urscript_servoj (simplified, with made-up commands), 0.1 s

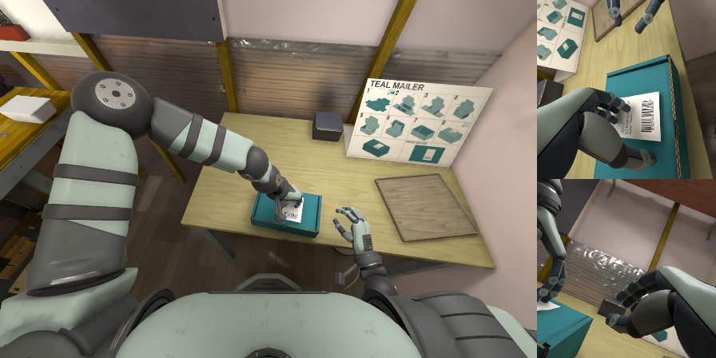R joints -22 66 115 139 -71 -8 -138, 328 -206 981, 77 39 -51, 61 -21 76, 21, tips 13 23 105, 17 56 106, 3 56 105, -10 56 103. L joints 115 4 54 114 30 5 -44, 367 -57 952, -15 15 -98, -47 86 21, 68, tips 13 -3 104, 17 -76 105, -2 -92 104, -11 -76 103. Torso joints 803. Base. Head 0 58. Camera 121 -1 1522, 53 0 -85, 0 -100 0
right: servoj([-0.3775, 1.1570, 2.0002, 2.4271, -1.2436, -0.1447, -2.4143])
right: rq_move(190)
right: set_thumb([0.013, 0.023, 0.105])
right: set_index([0.017, 0.056, 0.106])
right: set_middle([0.003, 0.056, 0.105])
right: set_ring([-0.010, 0.056, 0.103])
left: servoj([2.0120, 0.0715, 0.9434, 1.9905, 0.5205, 0.0929, -0.7619])
left: rq_move(39)
left: set_thumb([0.013, -0.003, 0.104])
left: set_index([0.017, -0.076, 0.105])
left: set_middle([-0.002, -0.092, 0.104])
left: set_ring([-0.011, -0.076, 0.103])
set_torso([0.803])
set_base([0.000, 0.000, 0.0000])
set_head([0.0007, 1.0108])

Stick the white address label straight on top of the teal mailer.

right: servoj([-0.3719, 1.3663, 2.0100, 2.4762, -1.2602, -0.0537, -2.3356])
right: rq_move(189)
right: set_ring([-0.011, 0.056, 0.103])
left: servoj([2.0078, 0.0582, 0.9420, 2.0363, 0.5324, 0.0975, -0.7304])
left: rq_move(46)
left: set_thumb([0.013, -0.002, 0.104])
left: set_middle([0.005, -0.087, 0.107])
left: set_ring([-0.011, -0.076, 0.102])
set_base([0.000, 0.000, 0.0001])
